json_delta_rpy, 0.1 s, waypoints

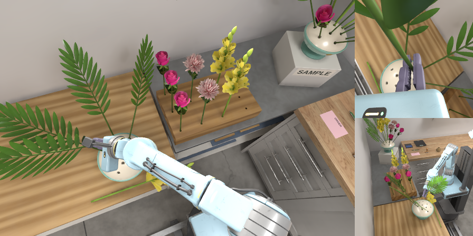R 528 441 1115, 57 63 -52, 82 -38 44, 5. Base. Camera 269 315 1793, 34 -20 -92, -36 -93 7

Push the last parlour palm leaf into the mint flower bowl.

{"arm": {"position": {"x": -52.9, "y": 89.8, "z": -67.2}, "rotation": {"roll": -2.8, "pitch": 0.2, "yaw": 0.2}, "grip": 0.11}, "base": {"forward": 0.2, "left": -0.3, "turn_left": 0.0}}
